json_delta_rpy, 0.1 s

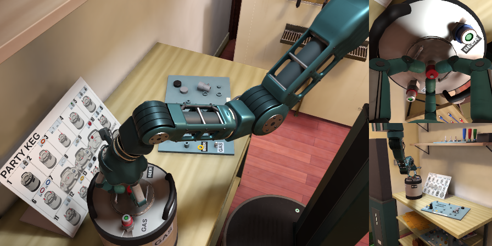R 522 309 1050, 0 0 -100, -96 -27 1, 21, tips 0 -18 135, 15 9 135, -18 10 136. Base. Camera 322 665 1705, 13 -67 -73, -98 -20 0

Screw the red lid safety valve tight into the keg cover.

{"arm": {"position": {"x": -6.3, "y": 1.8, "z": -0.8}, "grip": 0.13, "thumb": {"thumb_x": 0.0, "thumb_y": -1.5, "thumb_z": 0.1}}, "base": {"forward": -0.1, "left": 0.0, "turn_left": -0.1}}
